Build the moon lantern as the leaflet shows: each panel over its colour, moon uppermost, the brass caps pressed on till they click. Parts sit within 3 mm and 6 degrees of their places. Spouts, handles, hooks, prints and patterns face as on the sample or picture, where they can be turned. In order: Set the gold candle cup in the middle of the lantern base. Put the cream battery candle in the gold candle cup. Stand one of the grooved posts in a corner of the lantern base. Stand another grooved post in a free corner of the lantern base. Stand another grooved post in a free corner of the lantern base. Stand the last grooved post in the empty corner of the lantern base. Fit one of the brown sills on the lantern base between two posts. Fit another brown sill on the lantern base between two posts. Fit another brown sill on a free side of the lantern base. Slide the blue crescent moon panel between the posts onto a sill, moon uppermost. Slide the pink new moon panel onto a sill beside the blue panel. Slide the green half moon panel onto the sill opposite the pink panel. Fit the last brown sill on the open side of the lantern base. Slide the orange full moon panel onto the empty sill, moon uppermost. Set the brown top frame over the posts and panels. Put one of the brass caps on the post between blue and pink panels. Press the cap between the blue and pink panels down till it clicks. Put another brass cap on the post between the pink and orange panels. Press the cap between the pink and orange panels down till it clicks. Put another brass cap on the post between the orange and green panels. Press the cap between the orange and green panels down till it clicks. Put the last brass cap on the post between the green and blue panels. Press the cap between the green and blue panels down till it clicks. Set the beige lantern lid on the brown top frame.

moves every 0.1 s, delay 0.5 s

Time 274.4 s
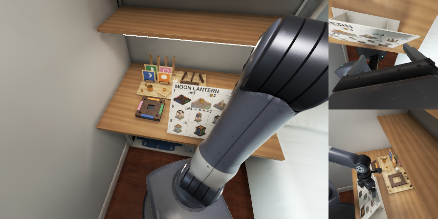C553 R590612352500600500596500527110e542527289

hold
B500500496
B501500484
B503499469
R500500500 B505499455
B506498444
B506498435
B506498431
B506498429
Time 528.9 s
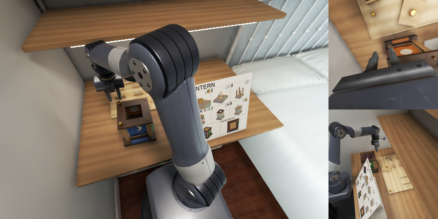C553 R444624360496600500596504529032e501534301

R492516525
R495511517501501499500
R498505508
hold
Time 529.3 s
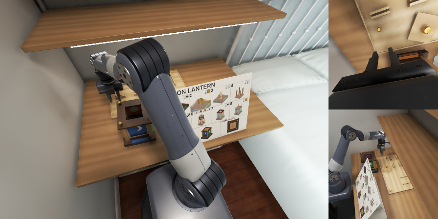C553 R437641374498600498596503529032e490546315

hold
hold
hold
R501506500
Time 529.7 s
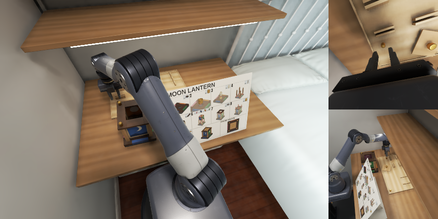C553 R433648384500600500596500527032e484557324

R501513501
R502520501
R502522500
R501520499
R501514499
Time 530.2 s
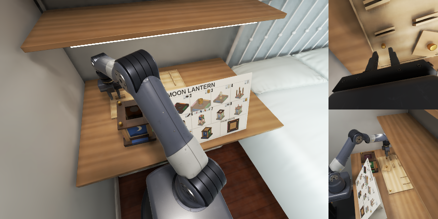C553 R433648384500600500596500527032e484557324

R501507499
hold
hold
R501498500500500500468
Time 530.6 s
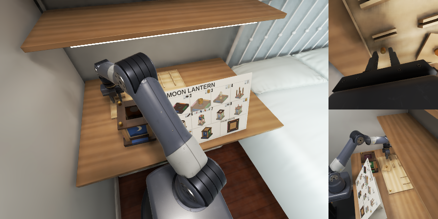C553 R433657384500600500596500527032e482561326

hold
R501499499
hold
hold
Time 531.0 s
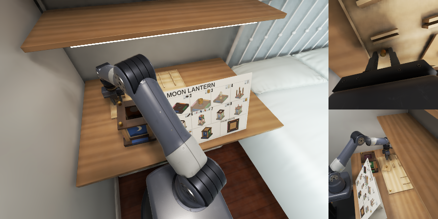C553 R433660384500600500596500527032e481562327

hold
hold
hold
R501491500
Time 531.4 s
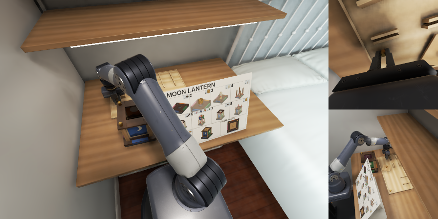C553 R433660384500600500596500527015e481562327

R501482500
R504473498501500499500
R508468496
R516466490501499498500
R526468485501499497500
R533472480501499497500
R537475478501499498500
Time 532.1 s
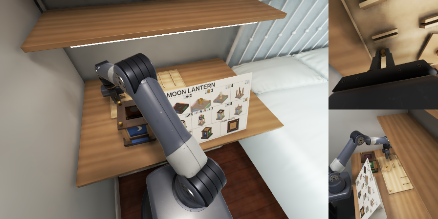C553 R433657385500600500596500527015e482561326

R539476478501499498500
R539475478
R535472480
R533468482500501500500
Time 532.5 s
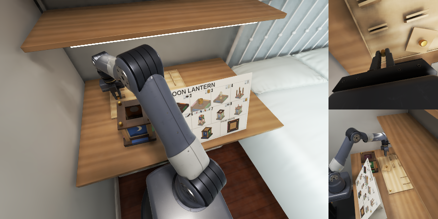C553 R440643381503600502596497528015e488551320

R533467483500501502500
R533468482499501503500
R530473482498501502500
R526480484498501502500
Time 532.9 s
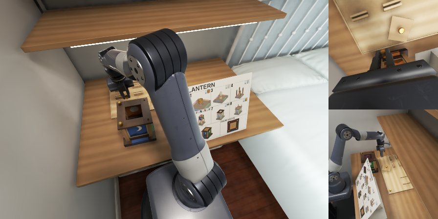C553 R456632371505600504595494529015e500538309

R521486487498500502500
R515491490498500501500
R507496495
hold
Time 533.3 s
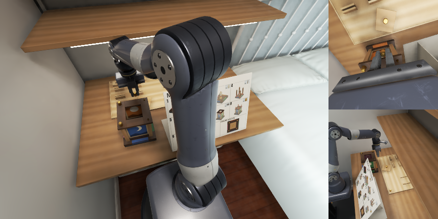C553 R470618363502600503596497528015e512529296

hold
hold
hold
hold
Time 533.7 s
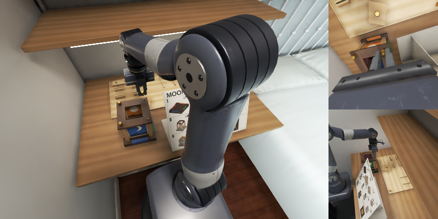C553 R479612357500600501596500528015e519526288

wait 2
R500505499
R501510498
R501511498
R501510499
R500508499
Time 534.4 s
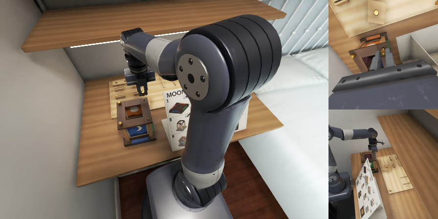C553 R479612357500600500596500528015e520526288

R500507499
R501505500
R501505500
hold
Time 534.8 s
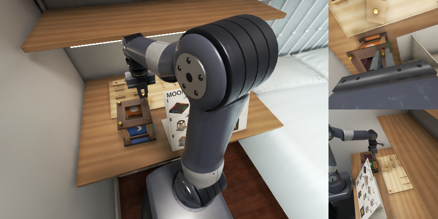C553 R479616356500600500596500528015e519526289

hold
hold
R501500500500500500510
R501501500499500500508
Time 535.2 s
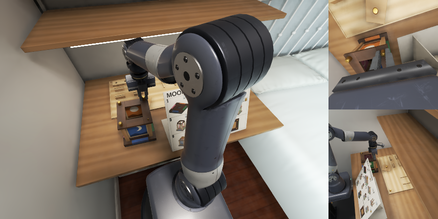C553 R479619356500600500596500528015e519527290

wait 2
R501496500
R501492500
R500490499
R500490499
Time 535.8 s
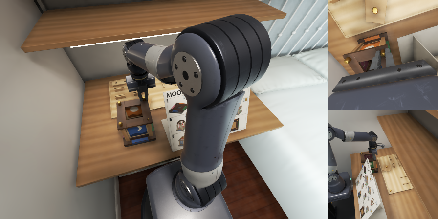C553 R479620356500600500596500528015e518527290

hold
R501498500
hold
R501500500500500500477
